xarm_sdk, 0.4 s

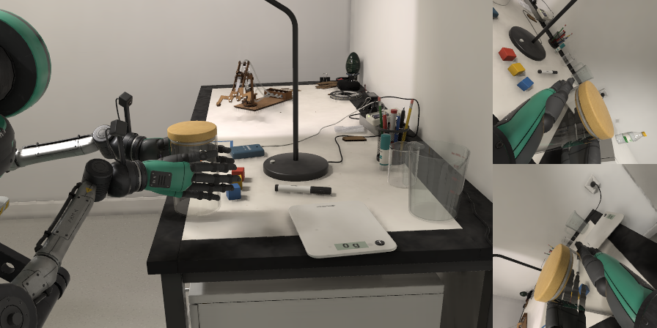R 407 271 147, 33 94 -2, 92 -33 -23, 27, tips 55 105 73, 27 141 100, 5 153 102, -17 145 98, -41 125 82. L 412 244 150, 58 -81 -2, -79 -57 22, 27, tips 54 -105 74, 27 -143 97, 4 -151 105, -18 -145 97, -41 -125 82. Camera 511 -743 503, 0 94 -35, 100 -2 -4
right.set_servo_cartesian([406.6, 271.2, 147.3, -94.1, -76.5, -15.4])
right.set_gripper_position(240)
right.move_thumb(54.7, 104.9, 73.5)
right.move_index(26.8, 140.8, 100.4)
right.move_middle(4.8, 153.3, 102.1)
right.move_ring(-17.5, 144.8, 97.7)
right.move_little(-40.8, 125.4, 82.0)
left.set_servo_cartesian([412.0, 244.0, 150.4, 95.3, -77.0, 30.5])
left.set_gripper_position(240)
left.move_thumb(54.0, -104.9, 73.7)
left.move_index(26.5, -143.4, 96.7)
left.move_middle(4.4, -150.8, 105.5)
left.move_ring(-17.9, -145.2, 97.4)
left.move_little(-40.5, -125.4, 82.1)

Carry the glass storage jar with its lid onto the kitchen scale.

right.set_servo_cartesian([401.2, 282.3, 153.9, -89.1, -76.2, -19.1])
right.set_gripper_position(274)
right.move_thumb(57.8, 100.6, 78.0)
right.move_index(27.1, 143.5, 96.9)
right.move_ring(-17.6, 144.1, 97.5)
right.move_little(-41.8, 123.3, 82.1)
left.set_servo_cartesian([413.1, 232.0, 155.4, 90.4, -76.4, 34.3])
left.set_gripper_position(264)
left.move_thumb(57.0, -101.9, 75.7)
left.move_index(26.5, -143.5, 96.6)
left.move_middle(4.4, -153.9, 100.9)
left.move_ring(-17.9, -144.6, 96.9)
left.move_little(-42.4, -123.4, 83.1)
